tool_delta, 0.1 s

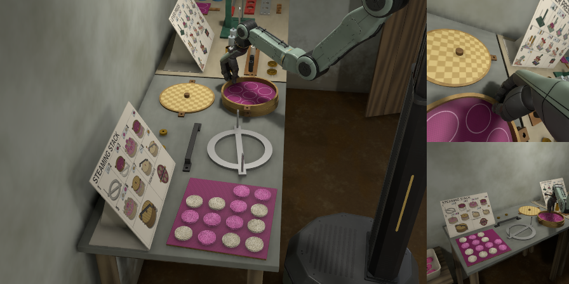R 83 1158 2009, 18 96 -21, -63 27 73, 1, tips 21 52 147, 27 73 149, 6 73 149, -16 66 144. Base. Camera 1214, 0 60 80, 100 0 0

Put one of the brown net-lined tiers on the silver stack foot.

R500496489504500500499t503529485i499482493m500489495r500499500 B500500500
